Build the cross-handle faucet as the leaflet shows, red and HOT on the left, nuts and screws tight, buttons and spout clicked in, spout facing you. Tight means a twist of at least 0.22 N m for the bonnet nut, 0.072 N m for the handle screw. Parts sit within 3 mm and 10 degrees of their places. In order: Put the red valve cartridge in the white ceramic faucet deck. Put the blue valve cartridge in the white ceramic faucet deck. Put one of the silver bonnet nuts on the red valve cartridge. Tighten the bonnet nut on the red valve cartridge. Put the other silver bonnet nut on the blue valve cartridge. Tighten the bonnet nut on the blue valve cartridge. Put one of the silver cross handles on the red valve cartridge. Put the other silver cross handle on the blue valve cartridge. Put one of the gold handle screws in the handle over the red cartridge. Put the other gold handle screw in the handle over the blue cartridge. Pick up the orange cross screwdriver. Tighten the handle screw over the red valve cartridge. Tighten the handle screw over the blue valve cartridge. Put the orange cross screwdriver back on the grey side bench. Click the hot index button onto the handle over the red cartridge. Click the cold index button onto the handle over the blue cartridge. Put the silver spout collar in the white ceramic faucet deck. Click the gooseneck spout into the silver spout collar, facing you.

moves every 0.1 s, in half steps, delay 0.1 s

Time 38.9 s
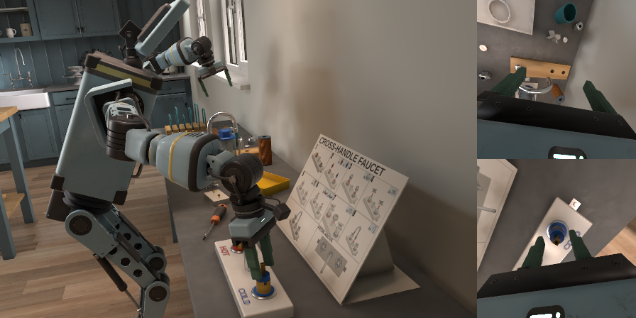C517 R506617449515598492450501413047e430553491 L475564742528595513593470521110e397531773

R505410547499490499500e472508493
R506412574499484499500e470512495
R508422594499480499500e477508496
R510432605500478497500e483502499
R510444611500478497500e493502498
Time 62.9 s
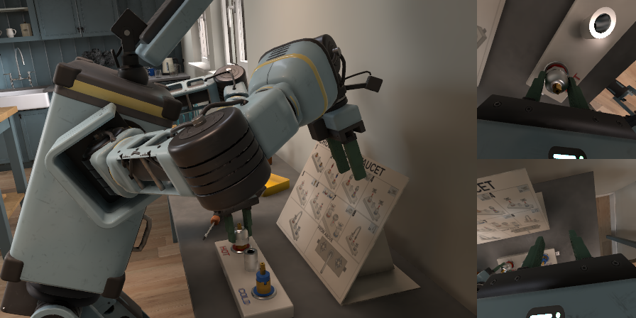C517 R547564434531595500525492403047e491534370 L492627497503600492408500460041e493537569

L501502499500566500500
L501502499501538499500
L501502499500514500500
hold
hold
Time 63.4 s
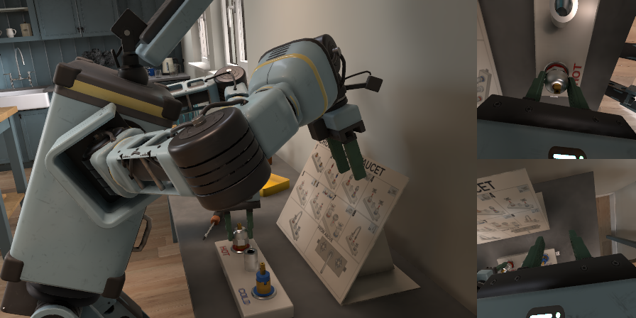C517 R547564434531595501525492403047e491534370 L492627497501600492400500492041e493538570

L501502499500498500513
hold
hold
L500500500500500500500
L500500500500498500500
L500500500500478500500
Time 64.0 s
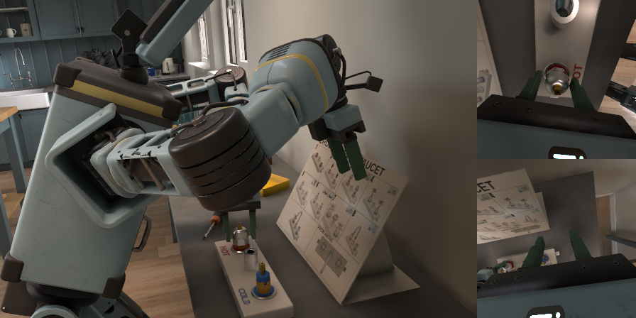C517 R547564434531595501525492403047e491534370 L493627497501600492400500491054e493538570

L500498500503452500500e500490492
L501498501503424500500
L501498501503402500500
L500498500501394501500e499488484
L500500500503392503500
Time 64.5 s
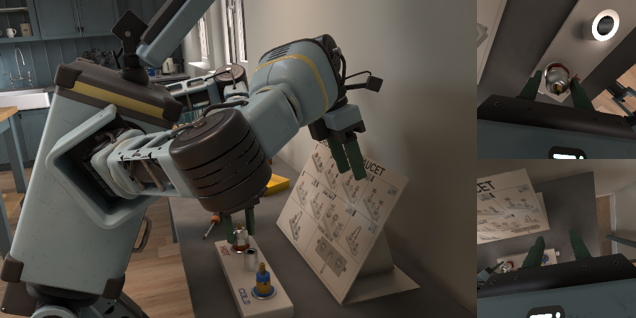C517 R547564434531595501525492403047e491534370 L493626497504600496433500426054e493536567

L500500500501392504500
L499502501500392503500
L499500501500390503500e500496494
L500500500498390504500
L500500500497392503500
